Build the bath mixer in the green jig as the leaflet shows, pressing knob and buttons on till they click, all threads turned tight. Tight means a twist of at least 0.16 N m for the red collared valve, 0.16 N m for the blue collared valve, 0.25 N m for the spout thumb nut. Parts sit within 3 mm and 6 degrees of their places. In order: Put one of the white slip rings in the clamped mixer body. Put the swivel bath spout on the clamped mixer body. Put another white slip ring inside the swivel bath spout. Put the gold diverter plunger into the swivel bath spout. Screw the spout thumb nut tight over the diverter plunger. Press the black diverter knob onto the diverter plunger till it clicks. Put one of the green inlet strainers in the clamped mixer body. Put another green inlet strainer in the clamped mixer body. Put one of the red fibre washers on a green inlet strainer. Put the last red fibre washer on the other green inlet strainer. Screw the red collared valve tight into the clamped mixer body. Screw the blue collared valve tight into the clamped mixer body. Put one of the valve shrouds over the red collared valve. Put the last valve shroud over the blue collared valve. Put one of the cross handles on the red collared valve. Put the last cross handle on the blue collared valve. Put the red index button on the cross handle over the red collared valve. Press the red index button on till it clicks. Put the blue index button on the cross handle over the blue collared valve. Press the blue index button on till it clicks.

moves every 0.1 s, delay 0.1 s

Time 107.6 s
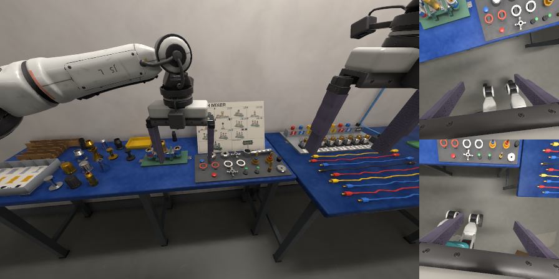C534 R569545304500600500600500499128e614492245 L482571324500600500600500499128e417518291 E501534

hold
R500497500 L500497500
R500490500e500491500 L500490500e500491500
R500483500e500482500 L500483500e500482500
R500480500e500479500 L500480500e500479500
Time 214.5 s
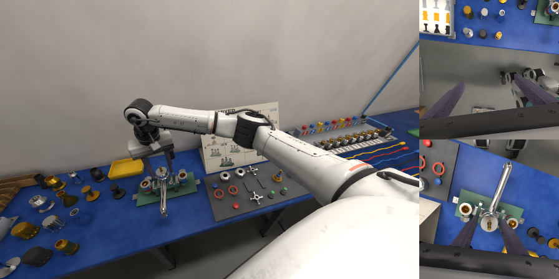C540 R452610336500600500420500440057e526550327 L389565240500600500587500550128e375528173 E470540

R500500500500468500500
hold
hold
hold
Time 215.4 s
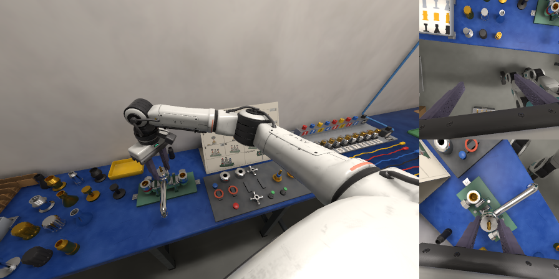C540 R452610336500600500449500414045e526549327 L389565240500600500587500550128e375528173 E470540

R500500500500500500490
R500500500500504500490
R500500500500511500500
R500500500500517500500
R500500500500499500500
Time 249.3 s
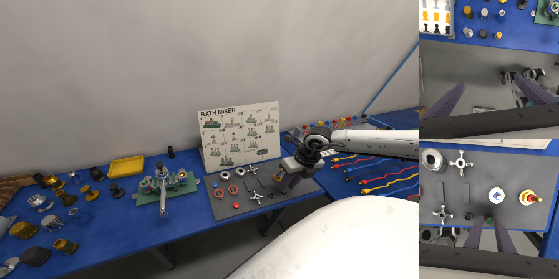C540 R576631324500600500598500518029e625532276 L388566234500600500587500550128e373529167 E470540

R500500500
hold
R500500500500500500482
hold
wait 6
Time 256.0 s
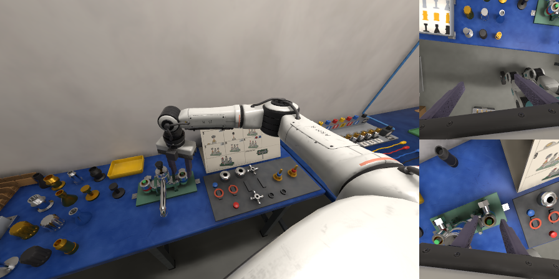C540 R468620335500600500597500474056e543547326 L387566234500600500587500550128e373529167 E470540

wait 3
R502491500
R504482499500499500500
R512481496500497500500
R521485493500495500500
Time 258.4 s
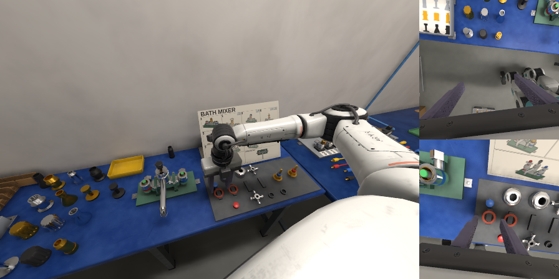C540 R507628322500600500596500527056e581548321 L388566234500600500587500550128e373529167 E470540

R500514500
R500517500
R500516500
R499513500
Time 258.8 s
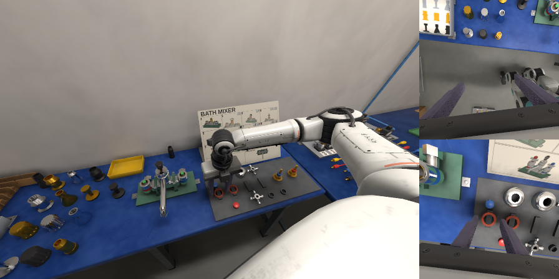C540 R507634322500600500596500527056e580551321 L387566234500600500587500550128e373529167 E470540

R500509500
hold
R500501500
hold
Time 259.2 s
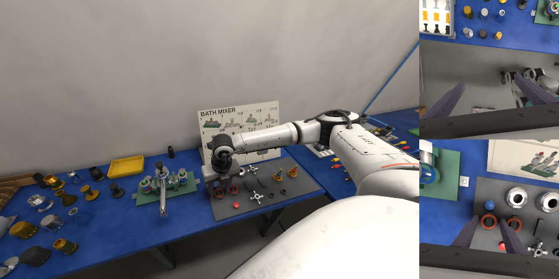C540 R507637322500600500596500527056e580552320 L387566234500600500587500550128e373529167 E470540

hold
R500500500500500500482
hold
hold
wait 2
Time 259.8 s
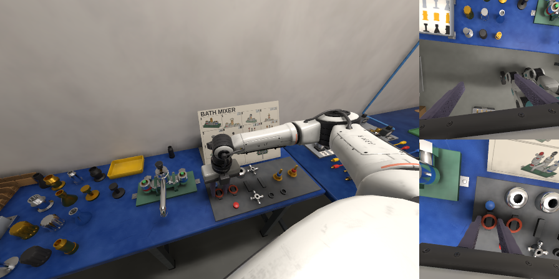C540 R507637322500600500596500527040e580552321 L387566234500600500587500550128e373529167 E470540

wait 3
R500490500
R499479500
R495468500e499486503
R489462500e495484505
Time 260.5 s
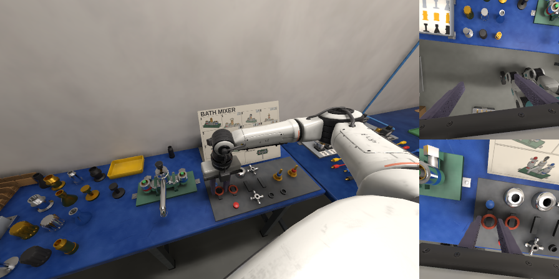C540 R506628322500600500596500527040e580548321 L388566234500600500587500550128e373529167 E470540

R482460501500499500500e485483508
R475462501500497500500e478487509
R467464501500494500500e469489510
R461468501499492500500e460488510
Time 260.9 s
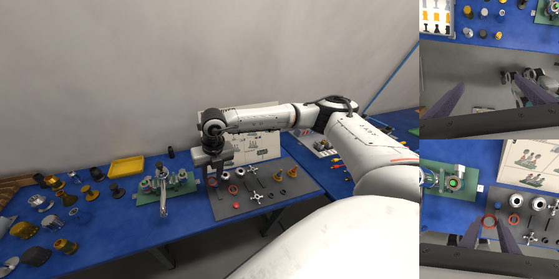C540 R495612323500600500595500531040e570543325 L388566234500600500587500550128e373529167 E470540

R456472501500490500500e455488509
R453475502500489500500 Le500501502
R452476502500488500500
R451476502500488501500
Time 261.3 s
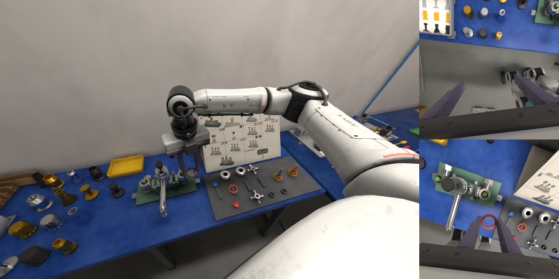C540 R475598323500600500588500547040e550535327 L388565234500600500587500550128e373528167 E470540

R452479501500488500500
R451478502501488500500
R453480501501489501500
R457484501501490501500
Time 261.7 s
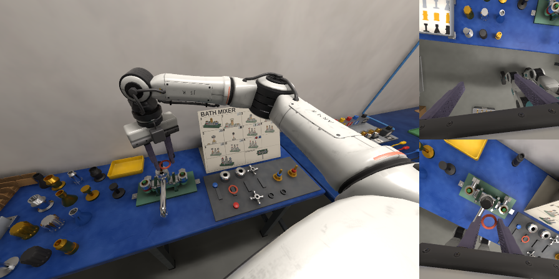C540 R453590324501600500579500562040e528531324 L387566234500600500587500550128e373529167 E470540

R462492502501491501500
R466500502500493501500
R471510503500495501500
R476520502501497501500
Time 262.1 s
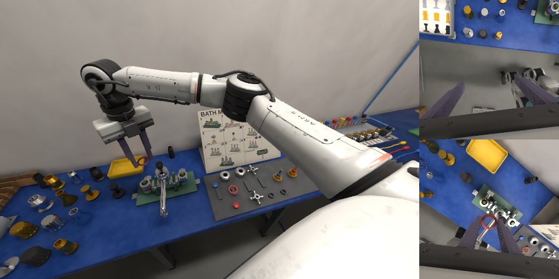C540 R438589324500600499571500570040e512530317 L387566234500600500587500550128e373529167 E470540

R482530501
R488536501
R493538501
R497537501
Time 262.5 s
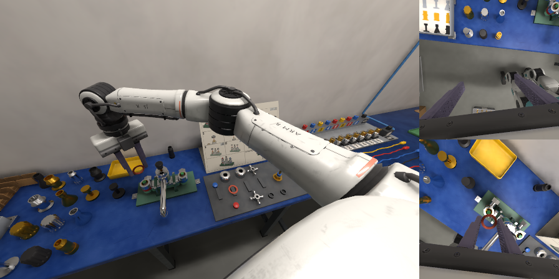C540 R432604325500600500570500571040e507538313 L388566234500600500587500550128e373529167 E470540

R499532500
R500526500
R500519500
R500512500500500500500
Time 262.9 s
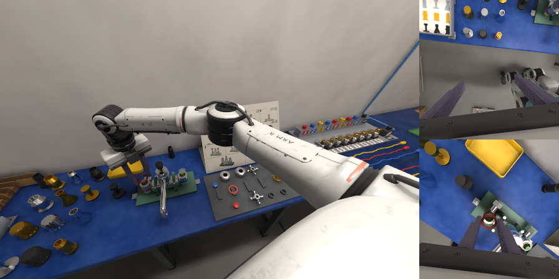C540 R432616325500600500570500571040e506544313 L387566234500600500587500550128e373529167 E470540

R500505500
R500501500
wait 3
R500501500
hold
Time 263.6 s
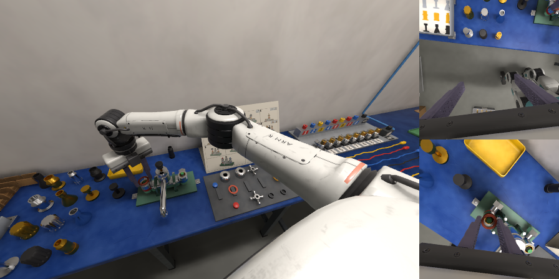C540 R432618325500600500570500571040e506544312 L387566234500600500587500550128e373529167 E470540

R500503501
R500505501
R500505500
R500505500
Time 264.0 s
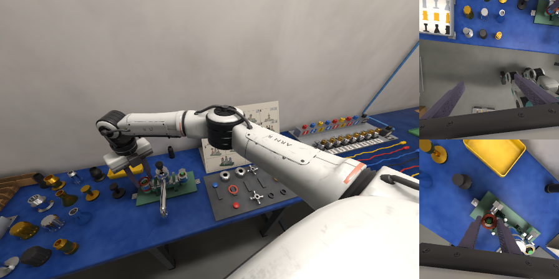C540 R432619325500600500570500571040e506545312 L387566234500600500587500550128e373529167 E470540

R500505500
R500505500
hold
hold
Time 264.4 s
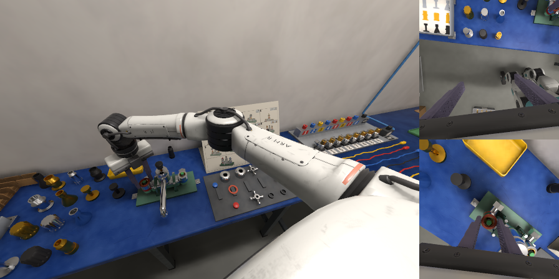C540 R432621325500600500570500571040e506546312 L387566234500600500587500550128e373529167 E470540

hold
R500500500500500500516
hold
hold
hold
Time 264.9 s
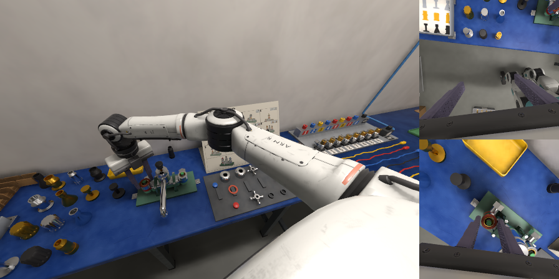C540 R432621325500600500570500571056e506546312 L387566234500600500587500550128e373529167 E470540

hold
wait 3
R500491500
R500480500
R500468500
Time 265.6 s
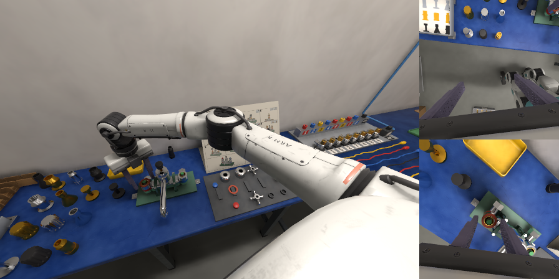C540 R432617325500600500570500571056e506544312 L388566234500600500587500550128e373529167 E470540

R500461500
R500459499
R501459499
R507464500
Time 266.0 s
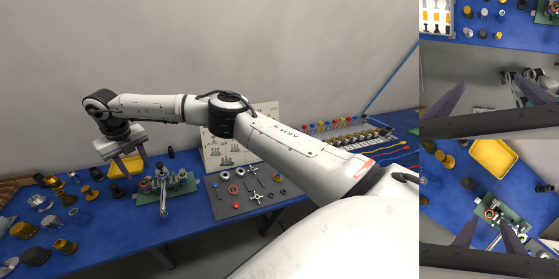C540 R432599325500600500570500571056e507535313 L387566234500600500587500550128e373529167 E470540

R514472501
R523481501500502500500
R532488501500503500500
R541497501499506499500
